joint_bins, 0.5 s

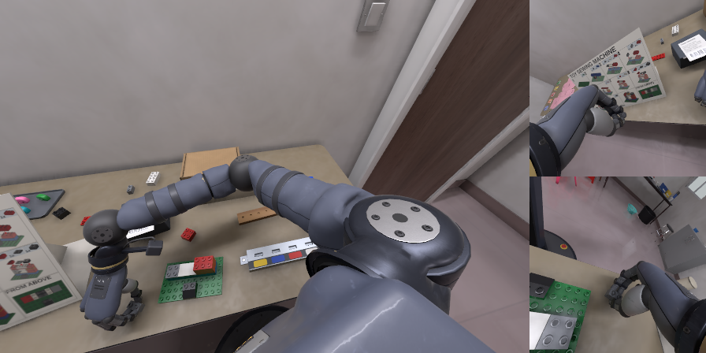R joints 71 5 -87 86 101 -67 -57, 377 134 23, 0 0 -100, -65 76 0, 10, tips 16 33 124, 23 59 125, 6 58 125, -10 40 61, -21 40 55. L joints 136 93 -106 133 85 -85 40, 397 360 266, 0 0 -100, -100 0 0, 0, tips 15 -41 124, 23 -50 125, 6 -49 125, -10 -41 60, -22 -40 55. Torso joints 577. Base. Head -42 46. Camera 110 -54 549, 52 -47 -72, -67 -74 0

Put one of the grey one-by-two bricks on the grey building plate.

139 142 131 152 123 139 168 0 128 128 128 128 128 128 128 128 128 128 129 126 127 129 125 128 128 128 128 128 128 128 0 128 128 128 128 128 128 128 128 128 128 128 128 128 128 128 128 128 128 128 128 128
